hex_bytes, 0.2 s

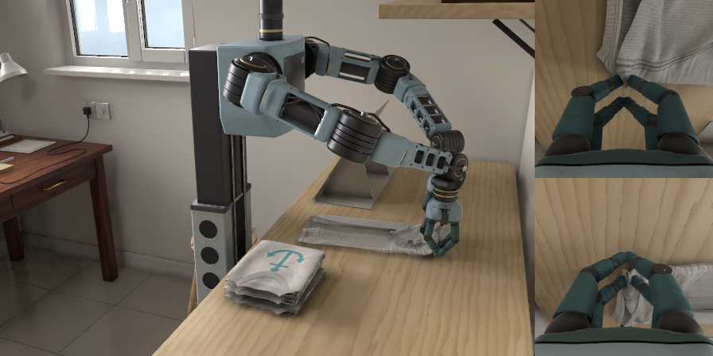R 422 622 1201, -1 100 0, -96 -1 29, 0, tips 19 -2 132, 19 7 133, -19 16 130, -19 -2 130. L 474 622 1381, -1 100 0, -96 -1 29, 1, tips 18 10 130, 19 -7 131, -19 -5 132, -19 5 132. Base. Camera 1483, -1 34 94, 100 2 0

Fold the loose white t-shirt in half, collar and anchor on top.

800800800800800800FFF8008008008008008008008008008008008008008057FC800800800FFF800800800800800800800800800800800800800800800
